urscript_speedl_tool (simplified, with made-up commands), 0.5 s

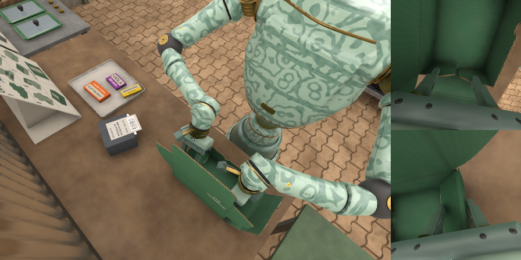R 24 719 305, -21 88 -43, -79 11 60, 46. L 184 687 175, -1 100 -2, 68 2 73, 67. Base. Camera 773, 6 85 52, 100 -7 0

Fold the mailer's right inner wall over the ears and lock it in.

right: speedl(in_tool([-0.022, 0.022, 0.033, -0.20, 0.00, 0.00]), a=5)
right: rq_move(187)
left: speedl(in_tool([0.000, 0.000, 0.000, 0.00, 0.00, 0.00]), a=5)
left: rq_move(98)
set_base([0.000, 0.000, 0.000])
